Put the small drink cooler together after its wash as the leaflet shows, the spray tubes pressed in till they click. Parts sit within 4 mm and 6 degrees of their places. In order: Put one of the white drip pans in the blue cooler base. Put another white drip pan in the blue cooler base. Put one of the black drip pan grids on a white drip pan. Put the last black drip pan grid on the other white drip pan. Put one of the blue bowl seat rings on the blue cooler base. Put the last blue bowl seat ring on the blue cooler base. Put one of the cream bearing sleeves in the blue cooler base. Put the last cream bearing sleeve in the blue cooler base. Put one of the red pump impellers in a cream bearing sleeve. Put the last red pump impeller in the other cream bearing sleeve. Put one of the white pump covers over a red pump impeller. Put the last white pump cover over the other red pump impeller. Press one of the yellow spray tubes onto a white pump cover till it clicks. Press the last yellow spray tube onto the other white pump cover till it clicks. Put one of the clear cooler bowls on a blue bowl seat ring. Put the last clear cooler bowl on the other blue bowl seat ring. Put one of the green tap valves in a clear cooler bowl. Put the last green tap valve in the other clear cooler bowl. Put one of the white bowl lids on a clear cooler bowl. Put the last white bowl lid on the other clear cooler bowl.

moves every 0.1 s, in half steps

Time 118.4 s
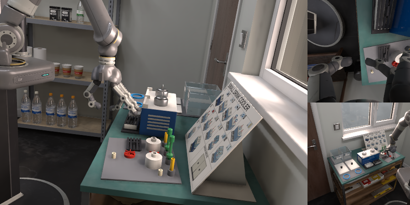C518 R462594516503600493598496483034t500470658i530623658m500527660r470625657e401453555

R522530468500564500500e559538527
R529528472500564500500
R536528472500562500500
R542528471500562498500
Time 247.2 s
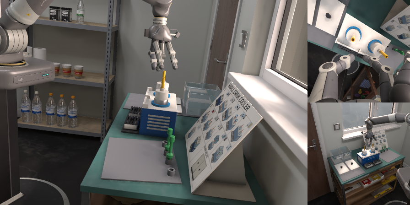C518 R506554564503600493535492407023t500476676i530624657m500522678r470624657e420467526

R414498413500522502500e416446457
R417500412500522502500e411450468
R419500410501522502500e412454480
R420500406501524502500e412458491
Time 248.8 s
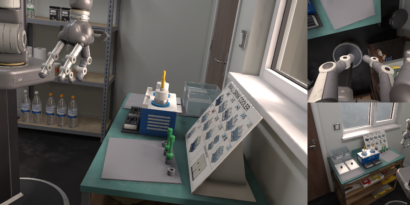C518 R441554481497600494469493405023t500476676i530624657m500522678r470624657e367443532

R447500429498516500500
R462498452498512501500
R481498477
hold
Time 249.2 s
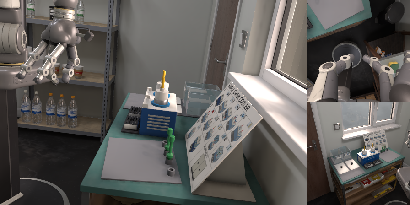C518 R433554470497600494460493408023t500476676i530624657m500522678r470624657e366443531

hold
hold
hold
hold
B500500504
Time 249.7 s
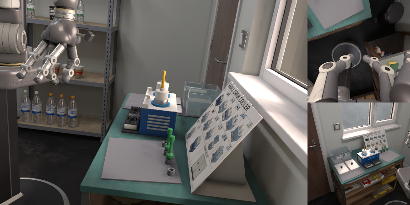C518 R433554470497600493461492408023t500476676i530624657m500522678r470624657e366443531

B500500511
B500500519
B500500527
B500500534
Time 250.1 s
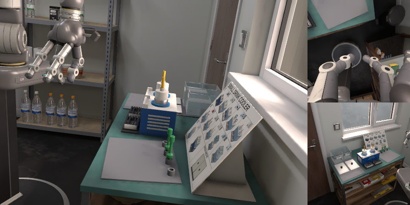C518 R437554475497600493466493406023t500476676i530624657m500522678r470624657e367443532

B500500540
R501500502 B500500547
B500500553
B500500559
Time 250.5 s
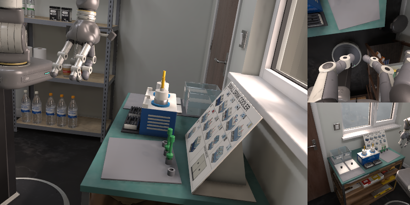C518 R447554489498600493479493402023t500476676i530624657m500522678r470624657e369443535

B500500564
B500500568
B500500572
B500500575
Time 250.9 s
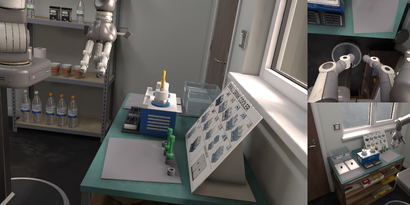C518 R458554512499600492500492400023t500476676i530624657m500522678r470624657e372443541

B500500578
B500500580
B500500581
B500500581
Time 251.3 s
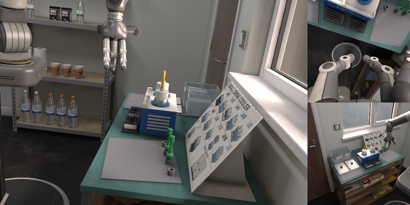C518 R463554537501600492521492403023t500476676i530624657m500522678r470624657e373443548

B500500581
B500500580
B500500578
B500500575
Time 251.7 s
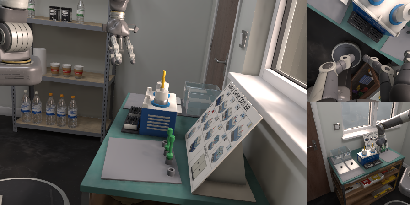C518 R462554571503600493547492412023t500476676i530624657m500522678r470624657e373443555

R500500500 B500500573
B500500569
B500500564
B500500558
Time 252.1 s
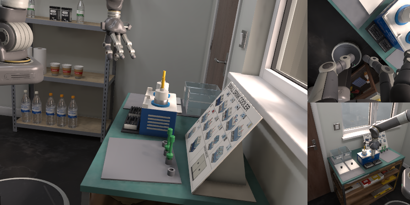C518 R455554596505600494565492425023t500476676i530624657m500522678r470624657e372443562

B500500553
B500500547
B500500541
R500500498 B500500534
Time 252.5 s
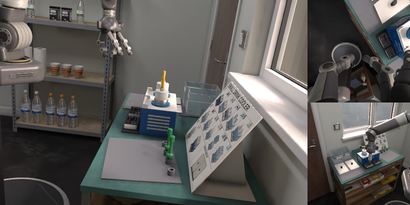C518 R447554612506600495576492435023t500476676i530624657m500522678r470624657e370443566

B500500526
B500500519
B500500511
R500500498 B501500504
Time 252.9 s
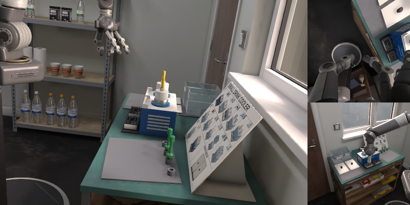C518 R444554618506600495580492440023t500476676i530624657m500522678r470624657e368443567

B508500500
B521500500
B534500500
B545500500
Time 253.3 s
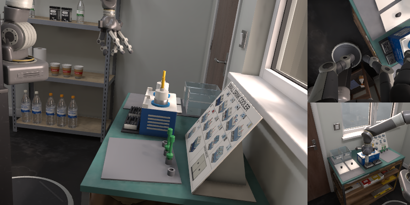C518 R449554624506600495580492440023t500476676i530624657m500522678r470624657e374443574

B553500500
B558500500
B560500500
B558500500
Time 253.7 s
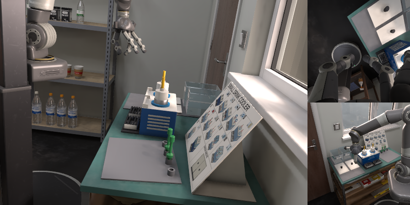C518 R466554643506600495580492440023t500476676i530624657m500522678r470624657e390443592

B552500500
B543500500
R499498498 B532500500
B520500500
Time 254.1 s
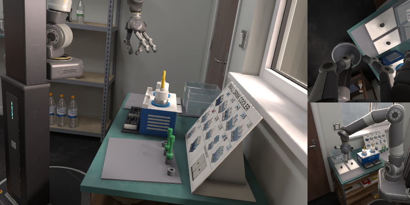C518 R479554658506600495580492440023t500476676i530624657m500522678r470624657e403443607

B507500498
B500500490
B499500476
R502500499 B500500460
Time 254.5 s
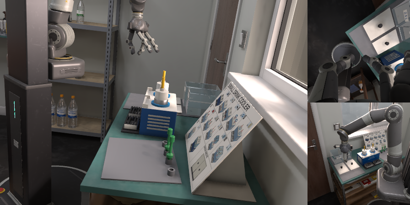C518 R482554656506600495578492437023t500476676i530624657m500522678r470624657e405443608

B500500448
B500500439
B500500433
R500500500500502500500 B500500430
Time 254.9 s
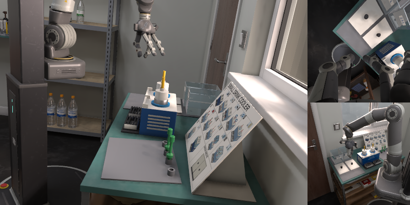C518 R491554639505600494567492426023t500476676i530624657m500522678r470624657e408443603

R500500498 B500500432
B500500437
R500500500 B500500445
B500500456
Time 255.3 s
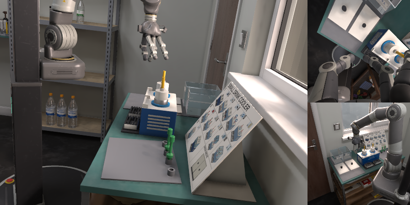C518 R498554613503600493548492413023t500476676i530624657m500522678r470624657e409443597

R500500502 B500500470
B500500485
R499500504500498500500
hold
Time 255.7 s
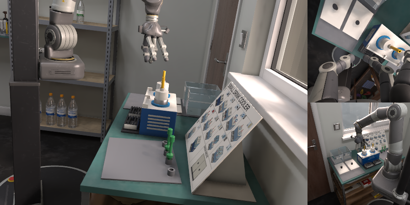C518 R499554607503600493543493410023t500476676i530624657m500522678r470624657e409443596

hold
hold
Rt500498500m500502500
Rt500482504i500499501m500518504r500499501
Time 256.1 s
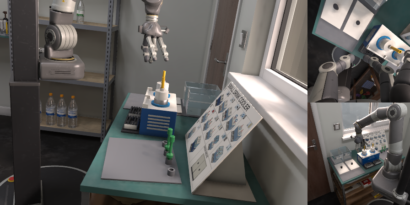C518 R499554607503600493544493410026t500475676i530624657m500523678r470624657e409443596

Rt500450503i500498502m500543504r500497502
Rt500429493i500496503m500566495r500495503
Rt500424478i500495502m500566485
Rt500446476m500553479r500498500
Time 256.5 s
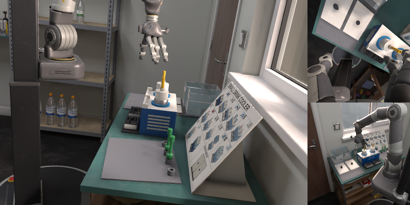C518 R499554607503600493544493410152t500401670i530619660m500595674r470619660e409443596

Rm500532483
hold
hold
Rt500496497
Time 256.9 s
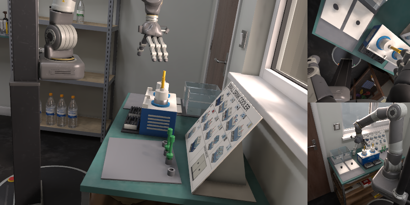C518 R499554607503600493544493410152t500382657i530618661m500618661r470618660e409443596

Rt500498498
R506502499500496500500t500502501i500499500r500499500
R530512503502484500500t500506505i500498502m500499501r500498502
R560526509502468500500t500502502i500498501m500497501r500498501
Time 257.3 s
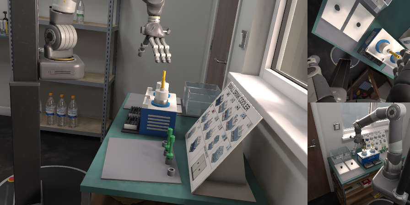C518 R504556607503600494552493415152t500383659i530616662m500618661r470617661e413444594

R586542511503454503500t500505504i500497502m500497502r500497502e599530458
R599552514503444503500t500500499i500499500r500499500
R605558516504440501500t500499499
R608558514504440501500
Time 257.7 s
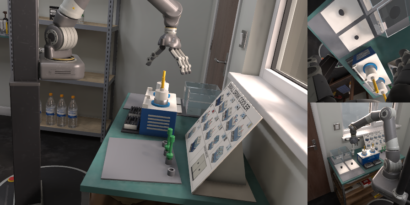C518 R526568611502600498583498444152t500384659i530615662m500615662r470615662e437453584

R610556513502440500500
R614556514502442500500
R618556515502446500500
R616556512502452500500e600602504
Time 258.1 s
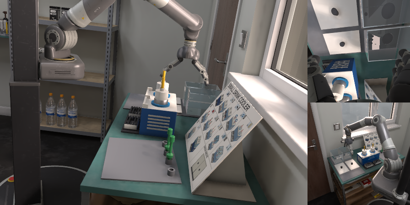C518 R551580614499600500599501484152t500383659i530614662m500615662r470615662e463472581

R609544510500468498500e585598515
R601530508499486498500e569590529
R589520507
R571516505501500496500
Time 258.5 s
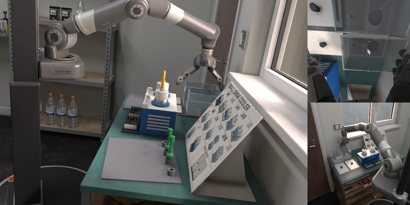C518 R572587616498600500600502495152t500383659i530614662m500615662r470615662e480494587

R549510502501500496500
R525502498
R510500502
hold
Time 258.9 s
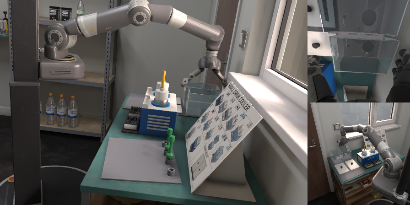C518 R577588616500600500600500495152t500383659i530614662m500615662r470615662e483501591

hold
hold
hold
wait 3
R500498498
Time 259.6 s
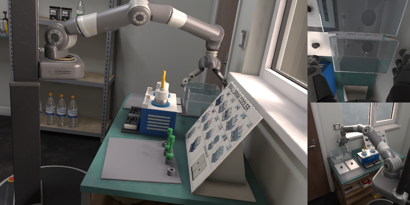C518 R577588616500600500600500495152t500383659i530614662m500615662r470615662e483501591

hold
hold
hold
R509510498
R517522496500502500500
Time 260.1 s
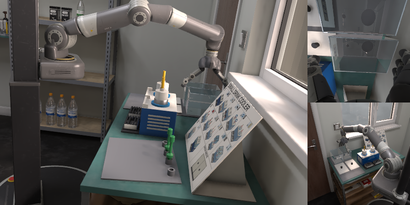C518 R578588615500600500600500495152t500383659i530614662m500615662r470615662e484502591

R516528496
R509526498500502500500
R502514499
hold
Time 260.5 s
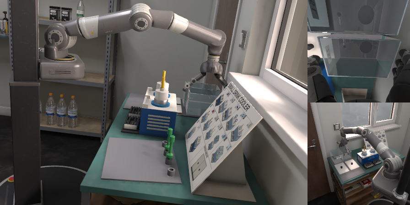C518 R580594615500600500600500493152t500383659i530614662m500615662r470615662e486507592

R500500500
Rt500504503i500495503m500497501r500495503
Rt500511510i500488509m500489507r500487509
Rt500511509i500488509m500489507
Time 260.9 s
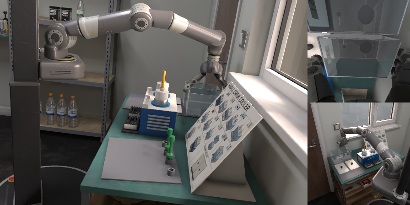C518 R580594615500600500600500493152t500388664i530608667m500609666r470608667e486507592

Rt500513509i500488508m500490507r500488508
Rt500503501i500500499m500491506r500501499
Rt500511507i500494503m500497502r500495502
Rt500520511i500489505m500493503r500490505
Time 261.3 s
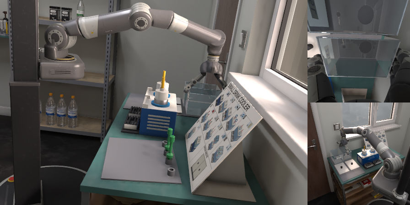C518 R580593615501600500600500493152t500391665i530605669m500606669r470606668e485506592

R500500500500500502500t500528514i500485507m500488505r500486507
R500502500
Rt500526512
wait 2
R488484499
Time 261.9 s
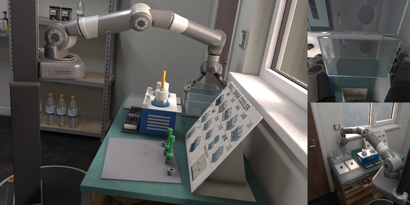C518 R580593615500600500600500493152t500392666i530605669m500605669r470605668e486507592

R476468498
R462464497
R450474496
R445480497
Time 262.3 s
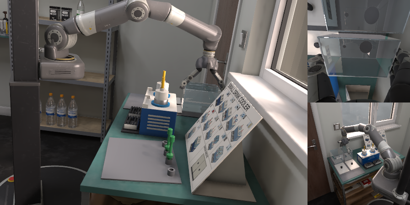C518 R572588614500600500600500493152t500392666i530605669m500605669r470605668e480495587

R445478497e466448471
R448468493
R455452489
R461422482
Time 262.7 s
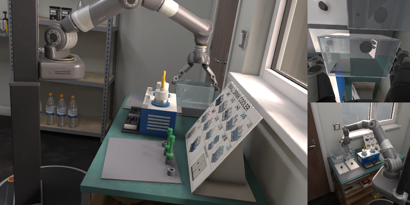C518 R562583613500600500600500493152t500392666i530605669m500605669r470605668e471483582

R465398477
R464386471t500525511i500484507r500485507
R461388466e445448489
R459390459e444450486
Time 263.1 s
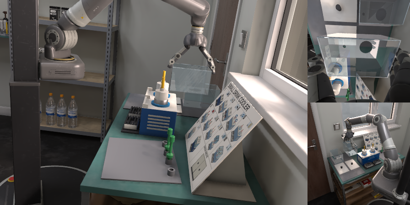C518 R553558607501600500600499493152t500392666i530604669m500605669r470605669e459469580

R456392454e441452490
R453394449
R454400445
R449418432
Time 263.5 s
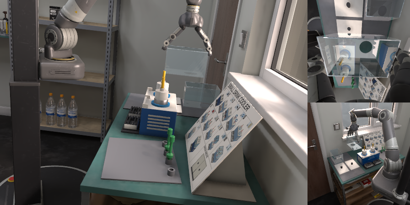C518 R542536596501600500600499493152t500392666i530604669m500605669r470605669e445459578

R443440420500498502500
R439464407
R436482400
R437490396
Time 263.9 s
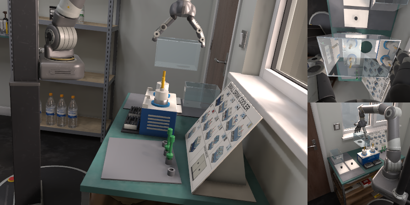C518 R529527576500600500600500495152t500392666i530604669m500605669r470605669e430451577

R438490394e449484490
R436492394
R437494398
R446506417
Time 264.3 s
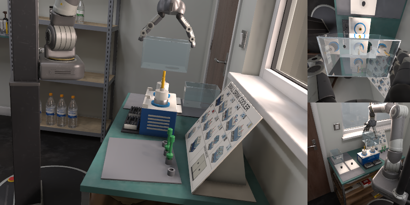C518 R515526553500600500600500495152t500392666i530604669m500605669r470605669e419448576

R458526438
R474558463
R489580485
R497574497
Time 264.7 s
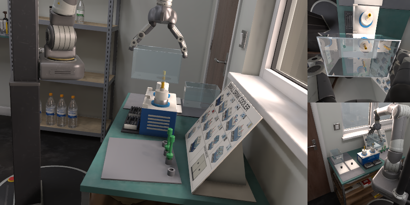C518 R508536543500600500600500494152t500392666i530604669m500605669r470605669e417448574

R500552500
R498526500
R500510502
hold
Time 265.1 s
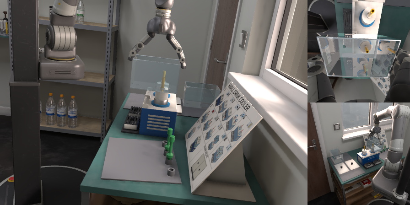C518 R508546543500600500600500494152t500392666i530604669m500605669r470605669e419449572

hold
hold
Rt500524512i500484508m500490505r500485507
hold
hold
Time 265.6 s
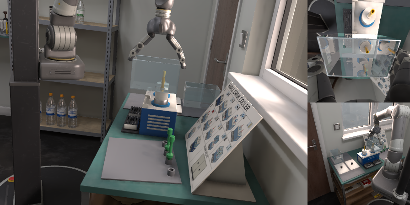C518 R508546543500600500600500494152t500392666i530604669m500605669r470605669e419449572

hold
hold
R499508496
R500522492502502499500
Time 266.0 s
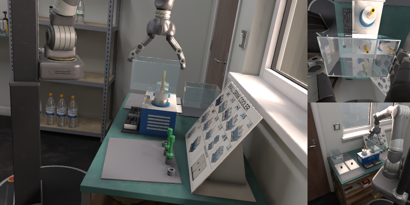C518 R508548543500600500600500494152t500392666i530604670m500605669r470605669e419449572

R500530492504502499500e503508478
R499532496504500499500
R499530498
R500528500502500499500
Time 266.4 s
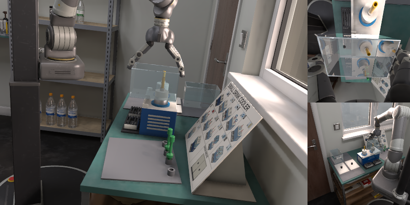C518 R508555542501600503600500494152t500392666i530604670m500605669r470605669e420450568

R500524500
R500516498
R500510500
R500506500
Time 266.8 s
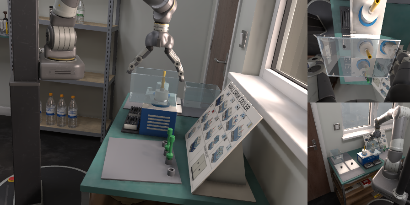C518 R509559542501600504600499494152t500392666i530604670m500605669r470605669e421451566

R499504498
R497504495
R497508497498500500500
R498512500496500499500
